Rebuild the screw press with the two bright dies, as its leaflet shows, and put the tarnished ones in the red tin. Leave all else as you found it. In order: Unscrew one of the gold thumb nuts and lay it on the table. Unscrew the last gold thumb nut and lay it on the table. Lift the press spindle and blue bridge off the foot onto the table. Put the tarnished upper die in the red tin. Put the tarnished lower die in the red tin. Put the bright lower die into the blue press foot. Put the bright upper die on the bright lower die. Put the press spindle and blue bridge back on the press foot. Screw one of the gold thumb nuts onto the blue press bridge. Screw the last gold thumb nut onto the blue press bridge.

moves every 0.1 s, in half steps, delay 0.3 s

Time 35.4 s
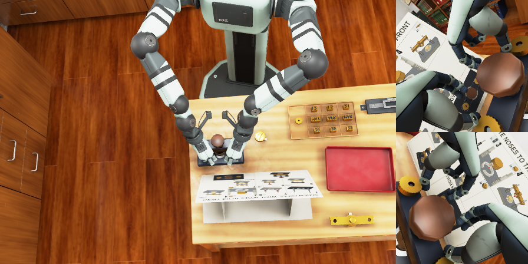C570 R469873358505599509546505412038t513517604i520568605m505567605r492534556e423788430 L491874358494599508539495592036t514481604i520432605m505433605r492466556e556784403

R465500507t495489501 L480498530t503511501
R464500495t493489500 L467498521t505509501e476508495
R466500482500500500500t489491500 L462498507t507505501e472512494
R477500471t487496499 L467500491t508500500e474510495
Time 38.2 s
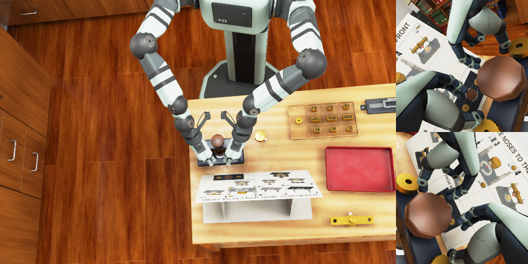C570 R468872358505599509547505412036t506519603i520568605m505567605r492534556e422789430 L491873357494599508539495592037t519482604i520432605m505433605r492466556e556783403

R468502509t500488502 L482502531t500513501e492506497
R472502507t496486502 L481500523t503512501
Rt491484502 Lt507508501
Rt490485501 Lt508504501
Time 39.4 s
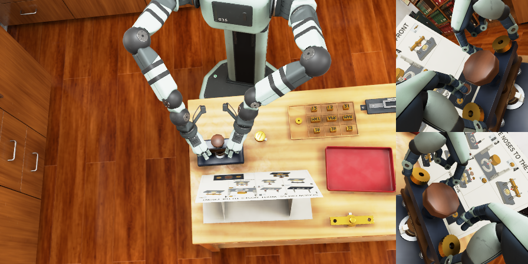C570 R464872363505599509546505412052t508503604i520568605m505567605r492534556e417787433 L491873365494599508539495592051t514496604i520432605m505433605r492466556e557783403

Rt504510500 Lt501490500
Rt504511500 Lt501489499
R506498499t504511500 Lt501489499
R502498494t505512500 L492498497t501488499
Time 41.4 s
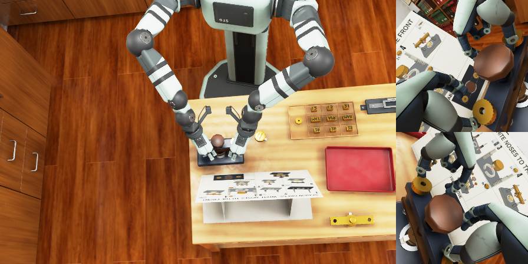C570 R468872362505599509547505412038t518517604i520568605m505567605r492534556e419787432 L494873362494599508539495592044t509489604i520432605m505433605r492466556e559782404

R488498466t487501500 L473500483t503497500
R508500469t491506500 L489500477t500495500
R524500481t497508500 L505498474t499494500
R531496495t504506500 L518498479t497494500
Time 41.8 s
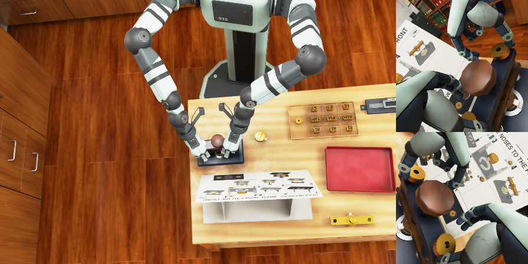C570 R462872360506599509546505411054t512501604i520568605m505567605r492534556e418788432 L487873364494600508539495592051t514496604i520432605m505433605r492466556e554782403

R530496510t506505500 L527498487t495493500
R526496519t508503501 L531498495t491495500
R520498530t511500501 L534498508t490499500
R508498533t511496501 L530500520t491503500e524504501
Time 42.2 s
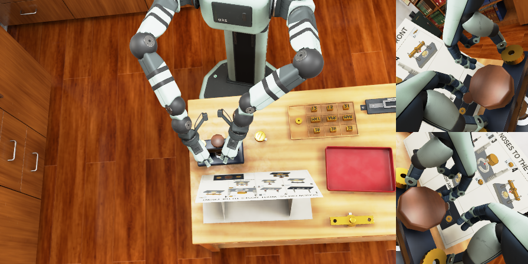C570 R466872356505599509546505411045t505510604i520568605m505567605r492534556e422790430 L487873358494599508539495592044t520489605i520432605m505433605r492466556e552783403

R494500535t509492501 L520500530t494506500e517504500
R478500526t505491501 L504500535t497508500e506502499
R468500513t500491501 L486500532t500509500
R467500498t497495500 L475500521t502507500
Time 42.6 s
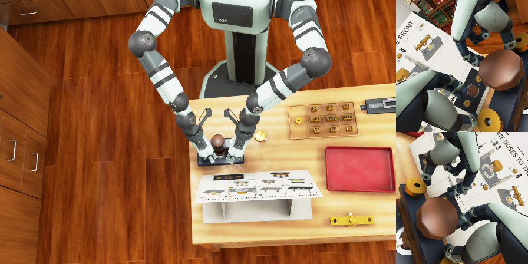C570 R469872360505599509547505412037t515518604i520568605m505567605r492534556e422787431 L493872359494599508539495592036t509481604i520432605m505433605r492466556e558783403

R471502486t494495500 L467500511t506505500
R478500476 L468498499t509501501
R490498470t489504500 L471498486t510497501
R503498470t488510500 L480498473t509493501
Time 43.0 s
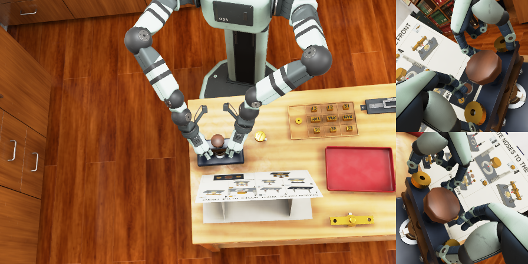C570 R465872362506599509547505412048t523507605i520568605m505567605r492534556e418787433 L491873365494600508539495592048t504493603i520432605m505433605r492466556e558782403

R516498472t489516500 L497500468t505490500
R532498484t494518499 L514502471t502490500
R539498501t500516499 L529500481t499493500
R533494519t503511500 L533496499t498496500
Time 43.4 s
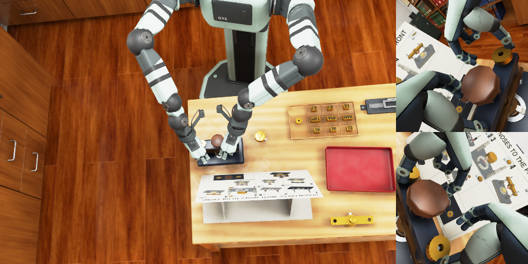C570 R462872358505599509546505411056t511499604i520568605m505567605r492534556e420789431 L486872362494600508539495592049t515494604i520432605m505433605r492466556e552783403

R519494531t504505500 L532496514t495499500
R501496533t504498501 L522496524t495503500
R486500529t504494501e480502507 L513500529t495508501
R476500519t503490502e477506508 L499502532t497511501
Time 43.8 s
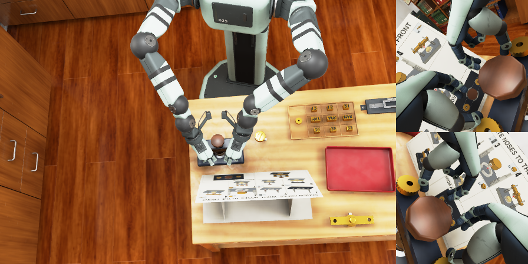C570 R469872358505599509547505412038t508517603i520568605m505567605r492534556e423788430 L491873357494599508539495592037t517482604i520432605m505433605r492466556e555783403

R469502512t500488501 L486500532t500513501
R463502503t497486501 L474500525t503512501
R464502491t493486501 L464498515t506509501
R469502477t489486500 L462498502t508504501
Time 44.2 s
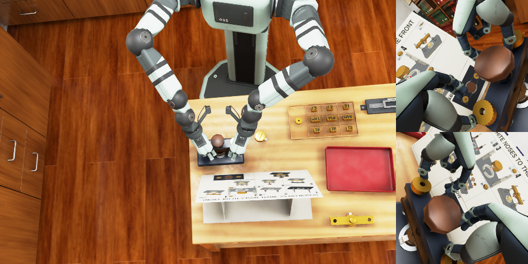C570 R468871362506599508547505412035t518520604i520568605m505567605r492534556e419787432 L494872362494599508539495592039t508484604i520432605m505433605r492466556e559782404

R478502469t485491500 L468498486t509499500
R495500466t483500500 L479500475t507494500
R514498471t485509500 L495500469t504491500
R526500485t493511500 L508500476t501491500
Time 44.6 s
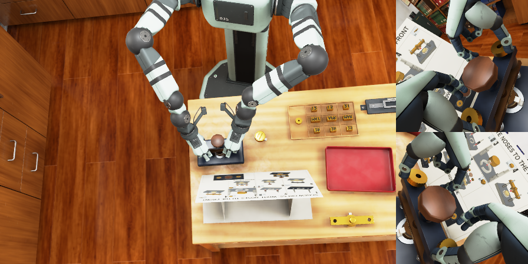C570 R464871361505599509546506411056t524499604i520568605m505567605r492534556e418788432 L488872364494600508539495592054t511499604i520432605m505433605r492466556e554782403

Rt498510500 Lt498493500
Rt501508500 L506496505t496495500
Rt506504500 Lt494497500
Rt507502500 Lt493500500
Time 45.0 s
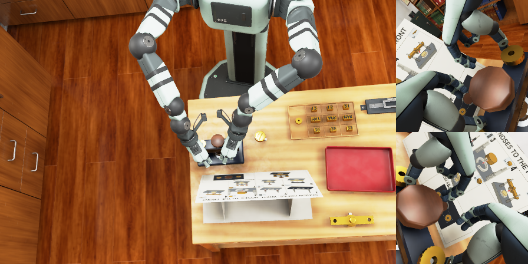C570 R465872355506599509546506412049t505506604i520568605m505567605r492534556e422790430 L486873358494599508539495592045t519490604i520432605m505433605r492466556e552783403

Rt507500501 Lt493502500
Rt506498501 Lt493503500
R504500505t505498501 L503500502500500500500t494504500
Rt504497500 Lt495505500
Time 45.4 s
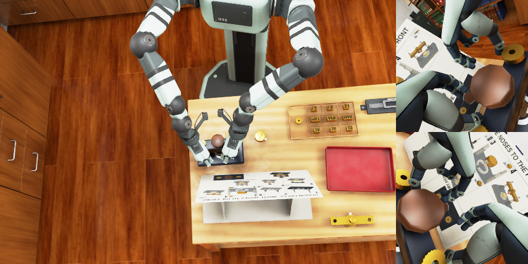C570 R466871356505599508546505412042t510513604i520568605m505567605r492534556e422789430 L487872359494600508539495592040t516485604i520432605m505433605r492466556e552783403

R501500506t503496500 Lt497506500
Rt502495500 Lt497507500
hold
R502500507t500494500 L504500505t498508500
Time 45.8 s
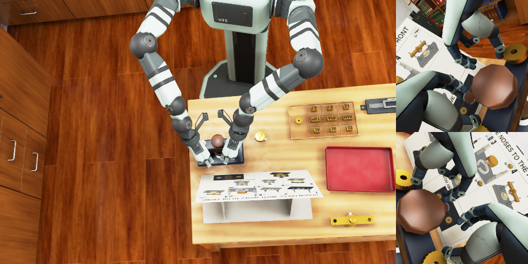C570 R466872356505599509547505412041t514514604i520568605m505567605r492534556e422789430 L487872358494599508539495592040t512485604i520432605m505433605r492466556e552783403

R512500511 L513498502t498509500
R521500518t500493500 L526498499t498509500
R519500529 L531500505t498510500
R508500533t500491500 L530502517t497510500e527506500
R493500532t499491500 L516500529t500510500
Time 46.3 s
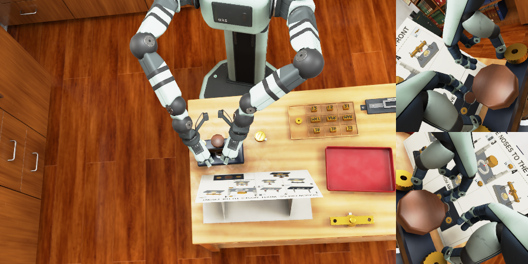C570 R467872356506599509546505412041t513514604i520568605m505567605r492534556e423789430 L488872358494599508538495592041t512486604i520432605m505433605r492466556e553783403

R481498526t497493500 L503498532t502505500
R471498513t497497500 L490498527
R469500502t497500500 L482500521t503496500
R476500492t497503500 L476500512t502493500
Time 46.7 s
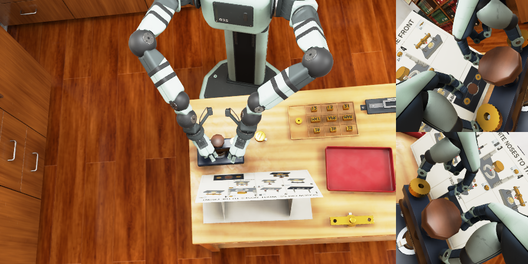C570 R469872362505599509547505412047t515508604i520568605m505567605r492534556e420787431 L494873360494599508539495592049t509494604i520432605m505433605r492466556e559783403

R483500483t498505500 L474500501t502492500
R493498475t499506500 L477498491t502492500
R507498473t500508500 L484498478t501491500
R520498480t502508500 L497500473t499492500
